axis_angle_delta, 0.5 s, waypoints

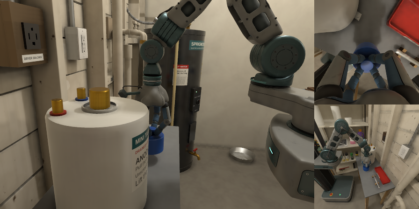R 523 -9 110, -1 0 -100, 4 -100 0, 21, tips 0 -19 155, 20 0 156, 0 21 156, -20 0 156. Camera 262 590 399, 36 -89 -29, -92 -38 4

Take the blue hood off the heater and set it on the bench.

position: 0.0 -0.1 -4.4; rotation: 0.22 -0.96 0.19 0.4; gripper: 0.6; thumb: 0.0 3.6 -2.9; index: -5.1 0.0 -5.1; middle: 0.0 -5.2 -5.2; ring: 5.1 0.0 -5.1
